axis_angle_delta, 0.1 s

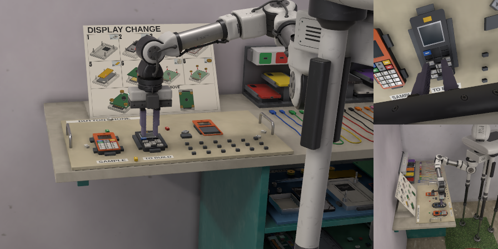R 691 101 53, 0 0 -100, -48 -88 0, 21. Base. Camera -525 1120 633, 68 -65 -33, -68 -73 3

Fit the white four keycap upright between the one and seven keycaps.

position: -2.0 -3.9 0.7; rotation: 0.00 0.00 -1.00 4.5
base: 0.0 0.0 0.0
